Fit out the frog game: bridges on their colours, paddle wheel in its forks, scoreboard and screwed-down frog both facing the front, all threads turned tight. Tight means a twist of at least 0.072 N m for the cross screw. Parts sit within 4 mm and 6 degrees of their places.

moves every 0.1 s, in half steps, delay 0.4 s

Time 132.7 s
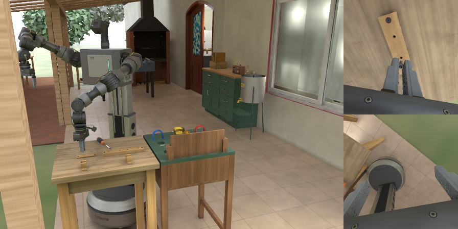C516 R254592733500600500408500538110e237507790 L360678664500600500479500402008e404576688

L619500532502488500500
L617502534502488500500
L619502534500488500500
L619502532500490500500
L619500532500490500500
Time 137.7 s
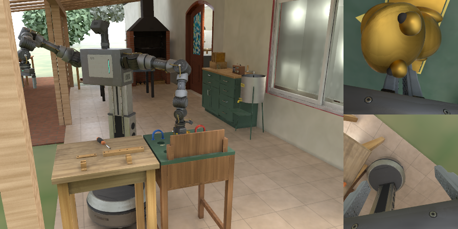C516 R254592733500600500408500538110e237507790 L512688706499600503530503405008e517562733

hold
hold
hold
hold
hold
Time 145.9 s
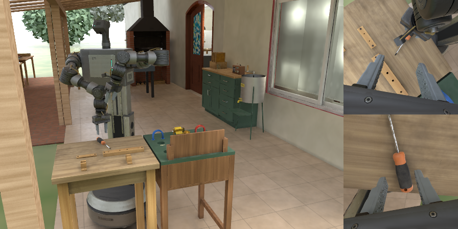C516 R377670717496600505420500440047e328571724 L400606690463591521550500587056e482541700

R500554502e506550522 L500498500
R498534502
hold
hold
R500500500500500500460
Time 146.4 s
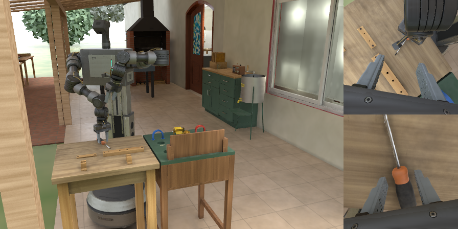C516 R378686716496600505420500440047e331585729 L400606690463591521550500587056e482541700

R500500500500500500460
R500500500500500500460
R500498500500500500463
hold
hold
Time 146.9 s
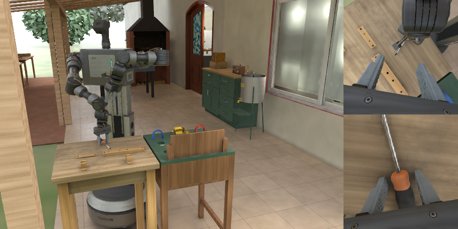C516 R378689716496600505420500440044e332589731 L400606690463591521550500587056e482541700

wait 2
R500472500
R500444500
R498424498
R496422500
R490424497500498498500
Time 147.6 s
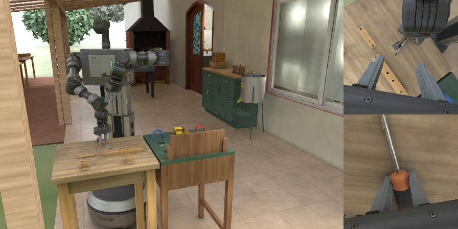C516 R378689716496600505420500440027e332589731 L400606690463591521550500587056e482541700

R486428495500492496500
R487448493495472490500
R494466495491452485500e453464486
R495482494488438483500
R495482494486436483500
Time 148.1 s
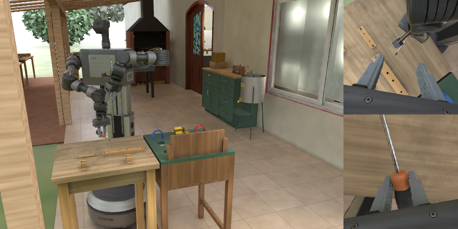C516 R377674716497600504420500439027e327580726 L400606690463591521550500587056e482541700

R495482494484436483500
R495480494482436483500
R493480493479436486500
R491478493477436486500
R491478493477438488500
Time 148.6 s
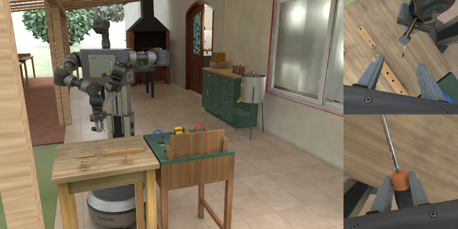C516 R375665714507600498448502414027e315572723 L400606690463591521550500587056e482541700

R491476491475438488500e446476503
R491478491471440490500e450478504
R489478493469440491500e446480507
R489476493467440493500e447486509
R487476493467442493500e447486511
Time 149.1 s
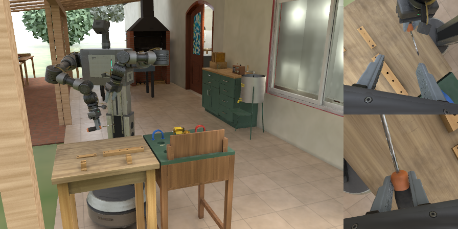C516 R374660712523597489498489401027e302568723 L400606690463591521550500587056e482541700

R487476491465442495500e449490512
R489476491463442495500e449486512
R489476491460444497500
R489476493460446497500
R487474493458446500500
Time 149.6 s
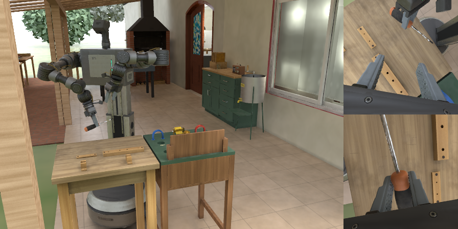C516 R372655710537591480543464417027e290563724 L400606690463591521550500587056e482541700

R489474493456446500500
R489474491454448500500
R487476491452450500500
R487474491450452502500e456502522
R487476493450454504500
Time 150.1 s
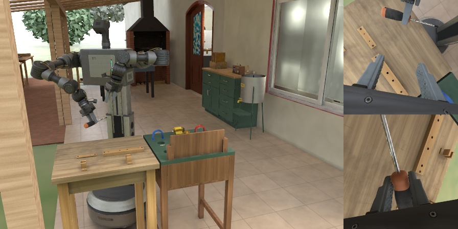C516 R369649708550582473571443459027e279561728 L400606690463591521550500587056e482541700

R489474493448456505500
R489476493446458505500
R487474493444460507500
R485474493444460507500
R487472493443462509500
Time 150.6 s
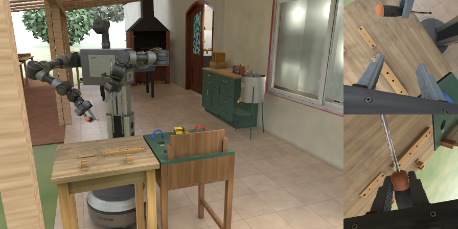C516 R366643706562570465578439515027e268562732 L400606690463591521550500587056e482541700

R490474495443464509500e461530534 L496500502
R489476493441466509500e463536535 L475500508
R487476493443470509500e467532533 L447500515
R488480495453476508500e478516522 L418500521e435494472
R490484497464482505500e485508513 L402500525e421496467
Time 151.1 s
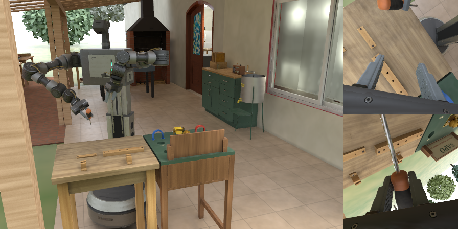C516 R363637704572557459567461563027e258566739 L400606690463591521550500587056e482541700

R494492499480490504500 L398498527e413494469
L400498527e413496473
R502498500498500500500 L418498523
L439500517
L467500511
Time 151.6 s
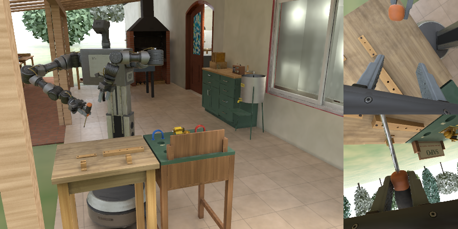C516 R361632703578543455552496586027e252571745 L387606693464591521550500587056e472540695

L486500505
hold
hold
hold
L492520505
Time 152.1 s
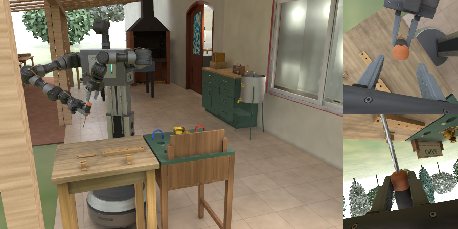C516 R360631703579542455550500587027e251571745 L369606698464591521550500587056e455540690

L483542510500500502500
L475558514
L475558514
L477554514
L481546512
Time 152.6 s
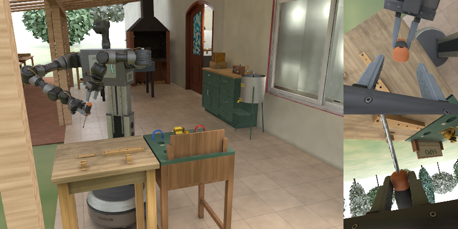C516 R361631703579542455550500587027e251571745 L368607698463591521550500587056e455540690

L489528507
L494512505
hold
L500500500500500500460
L500500500500500500460
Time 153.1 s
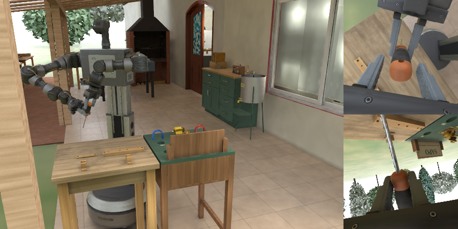C516 R361631703579542455550500587027e251571745 L363620701463590521550500587056e450550689

L500500500500500500460
L500500500500500500460
hold
hold
hold
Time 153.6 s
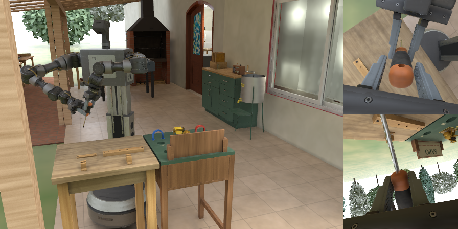C516 R361631703579542455550500587027e251571745 L362621702463590521550500587040e449551688

hold
B500500504
B500500516
B500500533
R506500499 L506500499 B500500549
B500500561
B500500569
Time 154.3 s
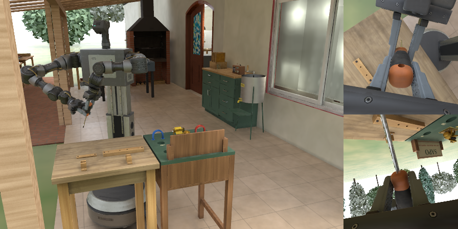C516 R361631703579542455550500587027e251571745 L363621702463590521549500587033e449551689

B500500571
L500498502 B500500567
B500500560
B500500548
B500500533
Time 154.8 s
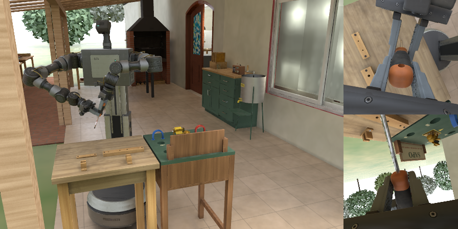C516 R385631701586542472531500595027e267572723 L387622701459590513531500595033e471551703

L496500498 B500500516
R494500499 L494500499
hold
L496498500
hold
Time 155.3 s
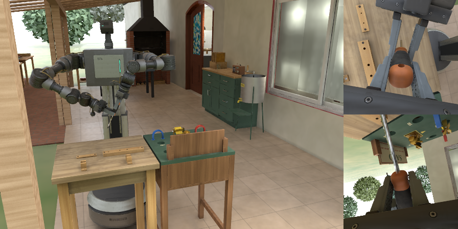C516 R406631705590542488514500599027e287571702 L407621704457590505513500599033e492551724

hold
hold
hold
hold
R498500500500500500524
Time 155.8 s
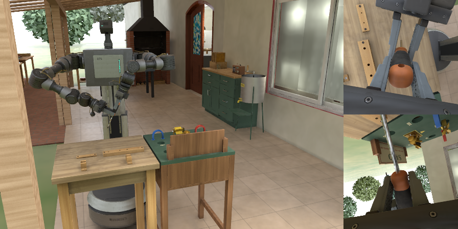C516 R405631704590542488514500599027e288572702 L406621704458590505513500599033e492551724

hold
hold
hold
L500500500
hold
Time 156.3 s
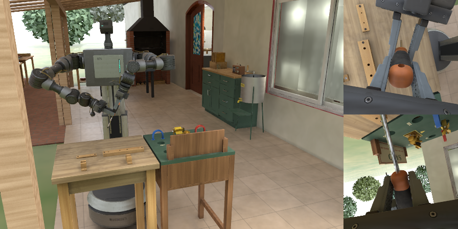C516 R405631704590542488514500599027e288571702 L406621704458590505513500599033e492551724

R492496501
R472486504
R449474508
R429466510
R425464513e417478535 L510498501502494498500
